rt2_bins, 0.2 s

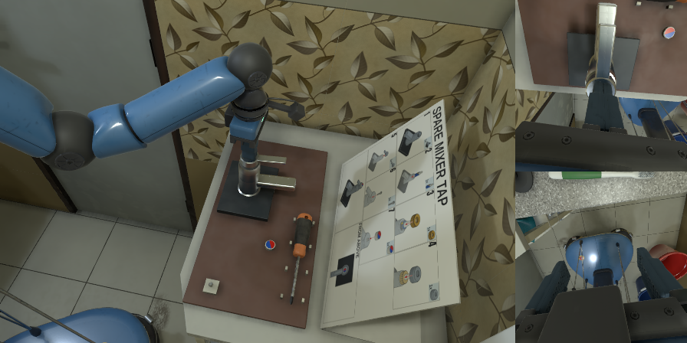R 451 -84 142, 0 0 -100, 0 -100 0, 94. L 501 449 158, 1 1 -100, -14 -99 -1, 0. Base. Camera 583 -70 786, -7 60 -80, 99 16 3

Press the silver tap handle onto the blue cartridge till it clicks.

0 128 128 128 128 128 128 0 128 128 136 128 128 128 242 128 128 128
